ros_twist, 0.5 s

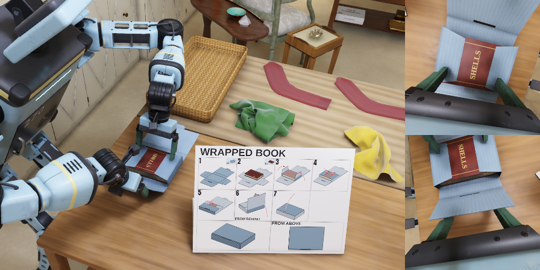R 460 -103 45, 0 45 -89, 100 2 0, 90. L 461 72 43, 0 -25 -97, -100 1 0, 110. Base. Camera 905 -794 991, -23 71 -67, 94 35 4

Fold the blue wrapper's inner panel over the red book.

right_twist: {linear: {x: -0.001, y: 0.085, z: -0.001}, angular: {x: 0.03, y: 0.00, z: 0.00}}
right_gripper: {position: 0.090}
left_twist: {linear: {x: 0.000, y: 0.000, z: 0.000}, angular: {x: 0.00, y: 0.00, z: 0.00}}
left_gripper: {position: 0.110}
cmd_vel: {linear: {x: 0.000, y: 0.000}, angular: {z: 0.000}}
